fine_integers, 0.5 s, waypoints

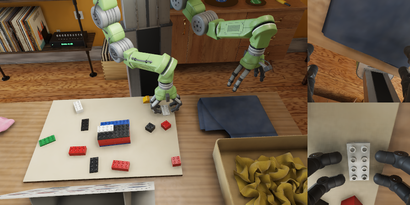R 390 -26 19, 0 0 -100, 8 100 0, 42, tips 18 -29 131, 18 29 131, -18 29 131, -18 -28 130. L 427 327 143, 0 0 -100, 20 -98 0, 126, tips 18 74 147, 18 -74 147, -18 -74 147, -18 74 147. Base. Camera 1120 -236 824, -69 15 -71, 23 97 -2
39025,-2611,1943,-1293,-31362,-63,4213,1815,-2902,13098,1842,2911,13096,-1842,2882,13071,-1842,-2803,13027,42730,32738,14286,31206,3221,-35,12610,1842,7400,14658,1842,-7408,14653,-1842,-7408,14653,-1842,7407,14654,0,0,0

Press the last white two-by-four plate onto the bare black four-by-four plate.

38938,-2624,852,-1280,-31405,-83,4127,1915,-2802,12979,1842,2884,13087,-1842,2890,13062,-1842,-2828,13036,42701,32749,14283,31210,3221,-36,12610,1842,7402,14656,1842,-7409,14653,-1842,-7409,14653,-1842,7410,14652,7,14,3
